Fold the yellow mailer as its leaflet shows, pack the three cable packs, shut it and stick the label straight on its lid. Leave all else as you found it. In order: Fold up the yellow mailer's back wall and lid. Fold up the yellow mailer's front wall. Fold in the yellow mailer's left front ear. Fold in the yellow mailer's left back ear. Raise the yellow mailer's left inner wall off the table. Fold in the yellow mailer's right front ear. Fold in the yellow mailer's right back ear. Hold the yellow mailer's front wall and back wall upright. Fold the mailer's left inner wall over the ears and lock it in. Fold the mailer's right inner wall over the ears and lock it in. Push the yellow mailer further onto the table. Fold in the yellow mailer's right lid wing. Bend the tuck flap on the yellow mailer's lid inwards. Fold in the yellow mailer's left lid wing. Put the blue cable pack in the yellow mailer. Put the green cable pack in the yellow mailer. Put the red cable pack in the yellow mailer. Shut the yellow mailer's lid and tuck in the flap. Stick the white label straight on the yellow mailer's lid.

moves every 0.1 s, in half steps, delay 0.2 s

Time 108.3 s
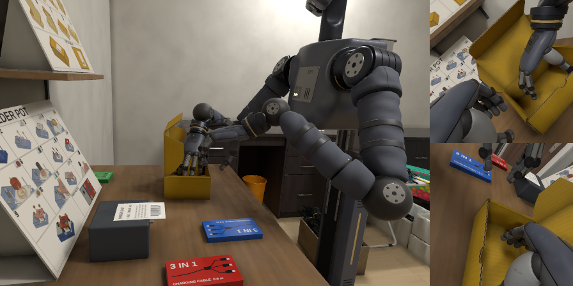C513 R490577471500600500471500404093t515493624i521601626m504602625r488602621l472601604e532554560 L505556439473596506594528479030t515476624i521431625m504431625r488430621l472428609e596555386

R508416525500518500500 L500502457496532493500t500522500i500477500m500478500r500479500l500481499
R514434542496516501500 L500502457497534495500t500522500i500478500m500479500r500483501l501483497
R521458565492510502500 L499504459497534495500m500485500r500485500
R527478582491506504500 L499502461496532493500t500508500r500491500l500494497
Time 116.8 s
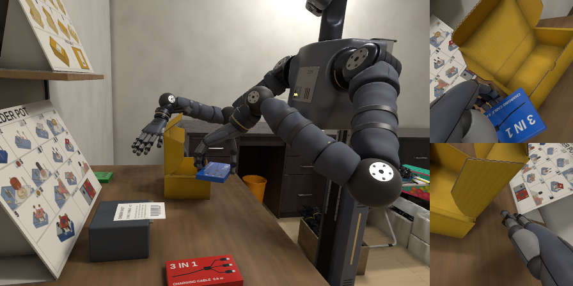C513 R449571509499600497471497404030t556604574i526643597m504654602r483645597l460621588e521539573 L506559438500600500597500475071t515498624i521413626m504412625r487412622l472416609e579545378

R493498497 L479500585500470500500
Rl499504495 L467500579500476500500
L453500572500482500500e437494574
L437504564e428468545
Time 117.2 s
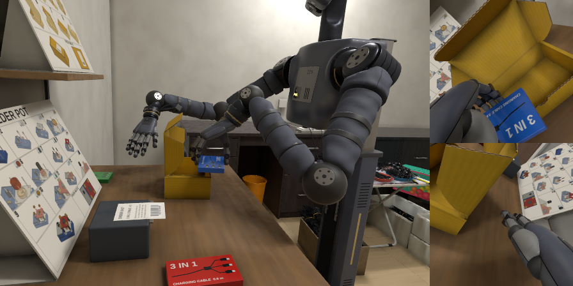C513 R444570507500600500486500401030t556604574i526643597m504654602r483645597l461619591e514534566 L503559454500600500600500497071t515498624i521413626m504412625r487412622l472416609e564552398

L430506553e429452521
L456502531e457464508
L486500509e486486501
hold
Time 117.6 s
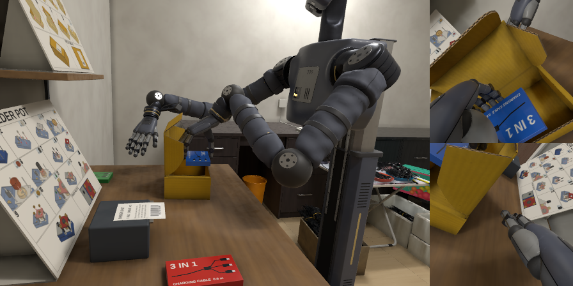C513 R444570507500600500486500401030t556604574i526643597m504654602r483645597l460621588e514534566 L489560471500600500600500508071t515498624i521413626m504412625r487412622l472416609e549547410

hold
hold
hold
L500498500500498500500
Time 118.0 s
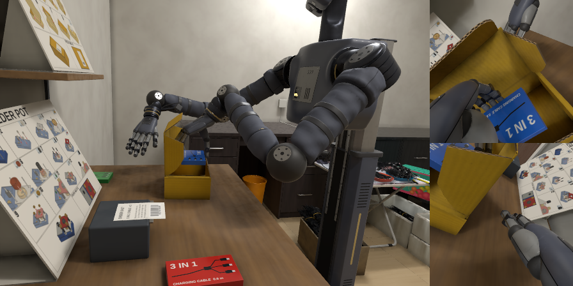C513 R444570507500600500486500401030t556604574i526643597m504654602r483645597l460621588e514534566 L487559472500600500600500508071t515498624i521413626m504412625r487412622l472416609e547545410

R500500502 L502498500
hold
hold
hold
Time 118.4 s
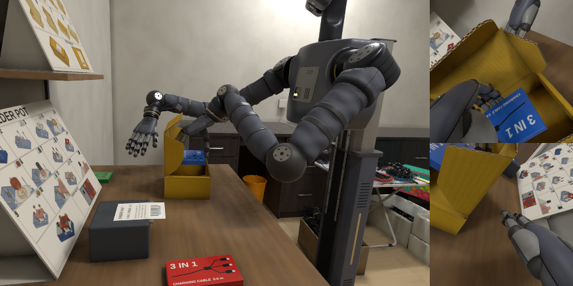C513 R444570507500600500486500401030t556604574i526643597m504654602r483645597l460621588e514534566 L487559472500600500600500509071t515498624i521413626m504412625r487412622l472416609e547545410

Rt503498501i500499501m500499500l500500499
Rt519481512i498491510m500493507r500498503
Rt521453530i497481518m500483514r502490510l502499501
Rt500424544i496472521m499470519r503478518l505495505
Rt457409540i496473517m499462516r504474518l509489510
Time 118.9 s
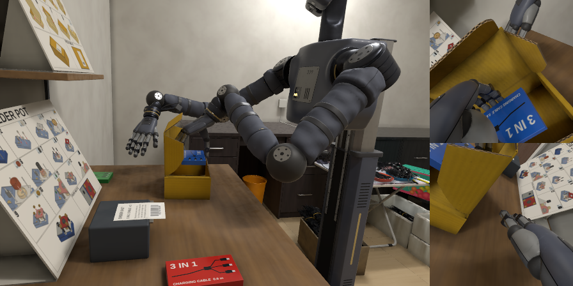C513 R444570507500600500486500401031t561600576i526641600m505652604r483644598l461619590e514534566 L487559472500600500600500509071t515498624i521413626m504412625r487412622l472416609e547545410

Rt445428522i497480510m500471509r503481511l509488509
Rt457458505i499490505r502483507l506493505
Rt481480497m500494501r501489504l502497502
Rt489492498
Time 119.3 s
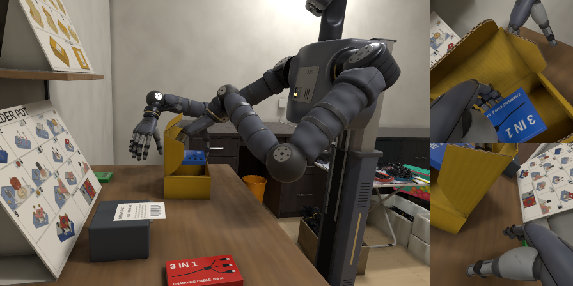C513 R444570507500600500486500401082t551518624i522613621m504616624r486621616l468610598e514534566 L487559472500600500600500509071t515498624i521413626m504412625r487412622l472416609e547545410

R497500497500500502500t493503500i500496501m500495500r500493501l501497502 L498504500t499490501r501501500
R483502479501496512500t495504501i500495501m500495500r500494500l501497502 L492524502500502500500
R464506461500494525500t499505501m500495500r500495500 L488548503
R456508453499494531500t500504501i500503499m500500501r500496500l500497501 L492560502
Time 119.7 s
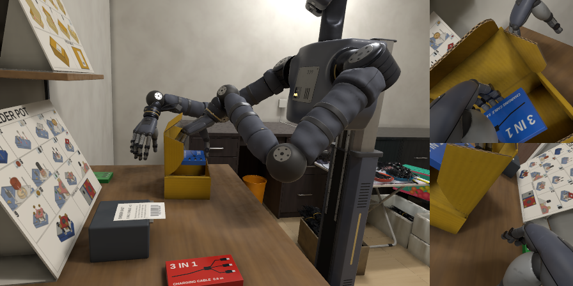C513 R444570507500600500486500401096t518489623i521604625m504606625r487608621l471604602e514534566 L487560472500600500600500509071t515498624i521413626m504412625r487412622l472416609e547545410

R456508453499494533500t500508501i500504499m500500501l500498501 L496564501
R459508454499492533500t500499500i500505499m500499500 L496558501
R459508454499492533500t500503501m500497500 L498552500
R457508455499494533500t500505501i500499500m500497500 L500540498e511506493
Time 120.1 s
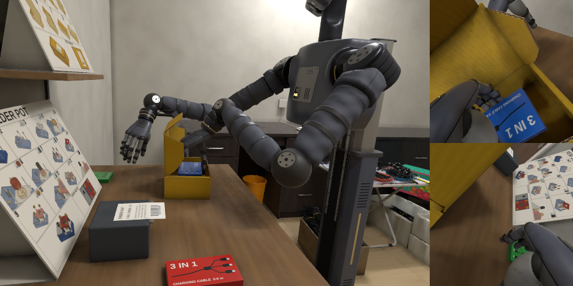C513 R434572498478598499491497400089t515496625i521598627m504603626r488600621l472599605e512535559 L485572473500600500600500508071t514498625i521413626m504412625r488412622l472416609e551549410

R457508455499494533500i500499500m500498500 L500530498
R457508455499492533500 L500514500
R457510455499492533500t500494499i500502500m500501500
R457510455499494533500t500498499i500499500m500499499
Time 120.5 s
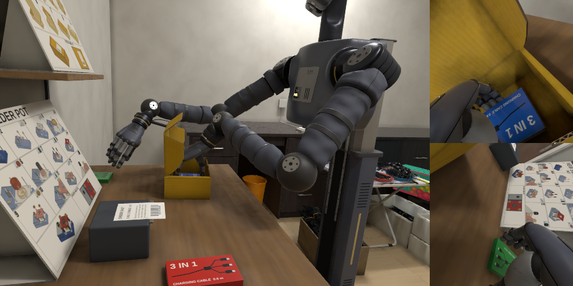C513 R424573487455589497497495400083t515501626i521599626m504599626r487600621l472599605e511535552 L485582473500600500600500508071t514498625i521413626m504412625r488412622l472416609e554551409

R460510458500494529500t500493498i500499499m500500499 L500500500
R476504475500496518500i500500499 Lt501490500
Ri500501499m500501500
Ri500501500
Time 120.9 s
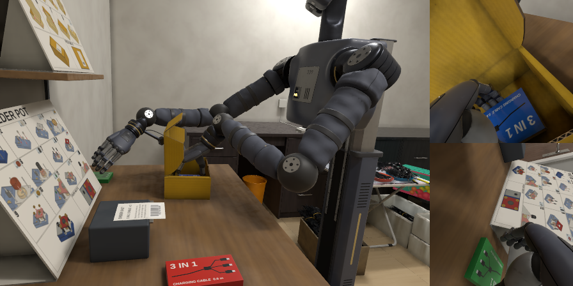C513 R414575477436577494504495400084t515499625i521598626m504598625r487600621l472599605e510534542 L485582473500600500600500508071t514498625i521413626m504412625r488412622l472416609e555551409

hold
hold
hold
R501500498
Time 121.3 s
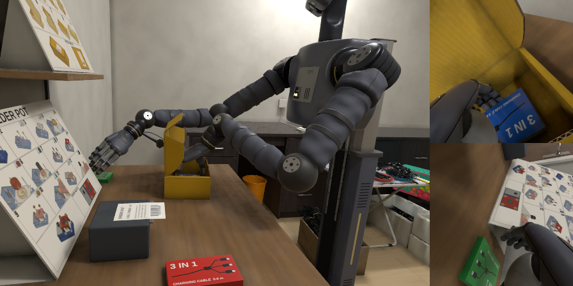C513 R412575476433574494504495400090t515495624i521600625m504599625r487600621l472599605e510534541 L485582473500600500600500508071t515498625i521413626m504412625r488412622l472416609e555551409

hold
hold
hold
R500522500 Lt500495500i500503500m500501500r500501500
R500544502 Lt501500500i500501500m500501500r500501500
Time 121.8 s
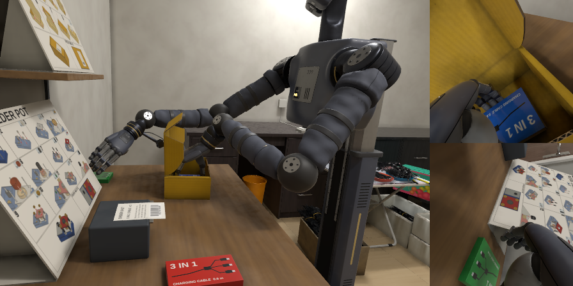C513 R413575476434574494504495400090t515494624i521599625m504599625r487600621l472599605e510534541 L485582473500600500600500508071t515498625i521413626m504412625r488412622l472416609e555551409

R501538504 Lt500501500i500498500m500498500r500498500l500498500
R499518502 Lt500502500i500497500m500497500r500497500l500497500
R500510500 Lt500503500i500496500m500495500r500495500
R500508500 Lm500497500
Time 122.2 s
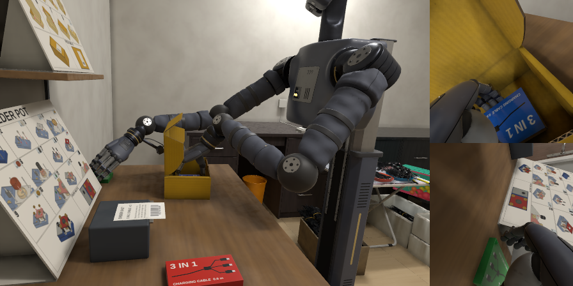C513 R413582476434574494504495400090t515494624i521599625m504599625r487600621l472599605e511535539 L485582473500600500600500508073t515500624i521412626m504411625r488412622l472416609e555551409

R500506500 Lt500501500i500497500m500496500r500496500l500493499
Lt500499500i500497500l500491498
R500500500
Ll500497499
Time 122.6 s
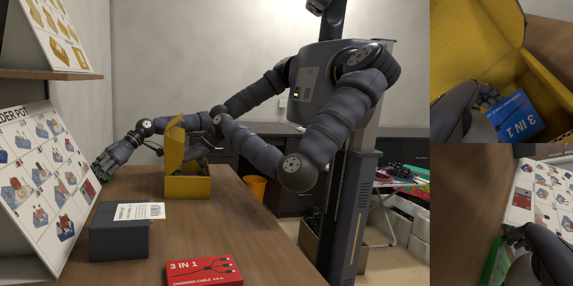C513 R413583476434574494504495400090t515494624i521599625m504599625r487600621l472599605e511535538 L485582473500600500600500508080t515502624i521408626m504407625r488407622l472413609e555551409

hold
hold
Rt500509500i500491500m500491500r500491500l501496502 L502456500
Rt500513500i500488500m500487500r500488500l501493503 L504414499
Rt500512500i500488500m500488500r500488500l501492503 L515402501
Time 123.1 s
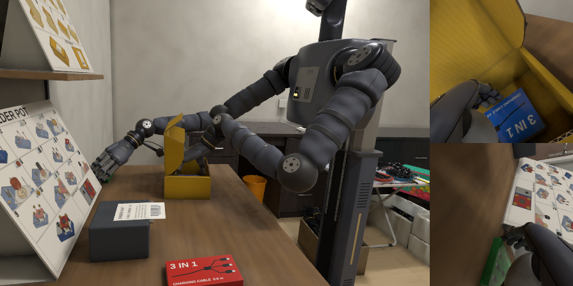C513 R412584476434574494504495400090t515494624i521599625m504599625r487600621l472599605e511535538 L485582473500600500600500508081t515501624i521406626m504405625r488405622l472404607e555551409

Rt500503500i500499500m500499500r500494500l500493503 L528412496
Rt501507500i500498500m500501500l500495502 L548440477e499488478
Rt501509500i500497500 L564470457e524500453
Rt501510500i500494500m500497500r500499500l500497500 L566490438500506498500e544504434
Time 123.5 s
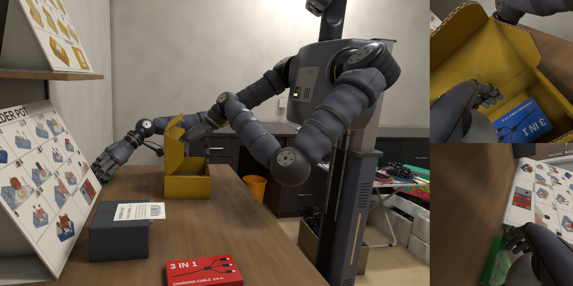C513 R412584476433574493504495400071t515503624i521590625m504588625r488587621l473591608e511535538 L488563472500600500600500508081t515501624i521406626m504405625r488405622l472404607e550547410

Ri500492500m500495500r500497500l500497500 L557496427500514498500e555498419
R500498500l500497500 L543500418500524500500e566486403
R502498501t500509500r500497500 L527502412500530500500e572472395
R509498514m501498500 L520502409500534498500
